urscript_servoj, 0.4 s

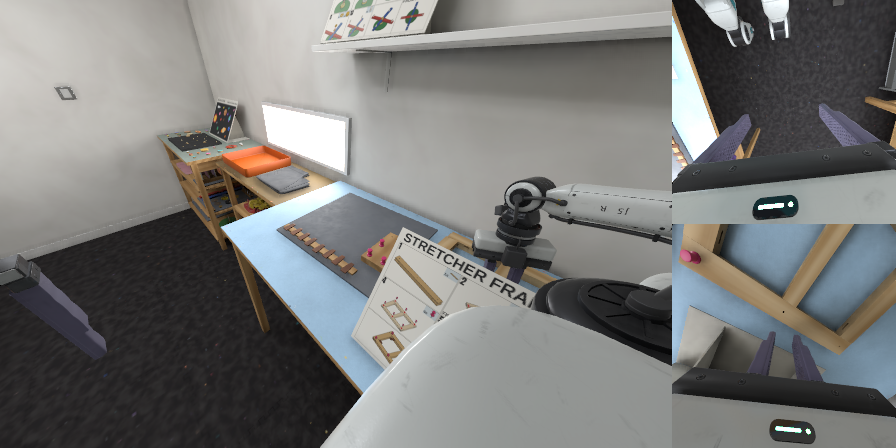R joints 77 131 -92 116 -84 84 53, 107 -557 902, -13 11 -99, -93 -36 8, 32. L joints 111 31 -88 99 -70 100 -110, 425 113 1088, 0 0 -100, 0 100 0, 128. Torso joints 366. Base. Head -45 35. Camera 131 -62 1353, 58 -58 -57, -71 -71 0
servoj([1.3373, 2.2849, -1.6097, 2.0267, -1.4582, 1.4654, 0.9252]) # right
rq_move(191) # right
servoj([1.9302, 0.5415, -1.5288, 1.7303, -1.2277, 1.7407, -1.9166]) # left
rq_move(0) # left
set_torso([0.366])
set_base([0.000, 0.000, 0.0000])
set_head([-0.7843, 0.6108])

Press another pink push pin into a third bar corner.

servoj([1.3371, 2.2821, -1.6096, 2.0258, -1.4585, 1.4660, 0.9273]) # right
servoj([1.9290, 0.5404, -1.5296, 1.7268, -1.2286, 1.7406, -1.9192]) # left
set_base([0.052, 0.000, -0.0130])
set_head([-0.7831, 0.6111])
